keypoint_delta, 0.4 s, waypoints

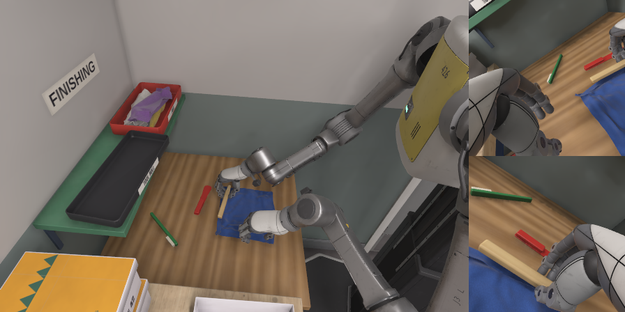R 2 837 704, -9 99 -6, -98 -7 17, 14, tips 16 36 133, 24 66 135, 6 66 135, -11 65 131. L 102 722 455, -5 99 10, 99 7 -14, 39, tips 14 -23 135, 25 -78 136, 7 -78 135, -12 -79 131. Base. Camera 885, 3 66 75, 100 -4 0

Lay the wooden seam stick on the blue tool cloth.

R541504484487499502514501497t499512496i499493498m500498499r500498499 L499500500t500500500m500500500r500500500 B501500500
